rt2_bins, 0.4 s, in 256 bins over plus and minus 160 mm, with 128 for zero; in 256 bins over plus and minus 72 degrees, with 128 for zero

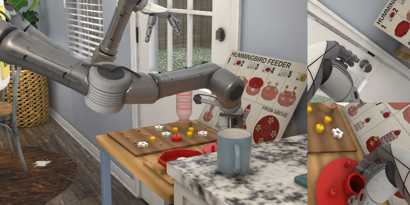R 785 -262 29, 0 0 -100, 54 84 0, 42, tips 14 21 134, 25 79 136, 6 78 135, -11 43 71. L 698 212 312, 18 27 -95, -98 3 -18, 104, tips 9 10 133, 25 -112 135, 6 -113 135, -11 -113 131. Base. Camera 273 -1521 508, 21 95 -25, 98 -22 -1

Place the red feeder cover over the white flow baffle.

0 128 128 128 128 128 128 199 131 161 115 126 112 122 128 114 121 128 128 126 128 128 128 128 128 128 0 128 128 128 128 128 128 128 128 128 128 128 128 128 128 128
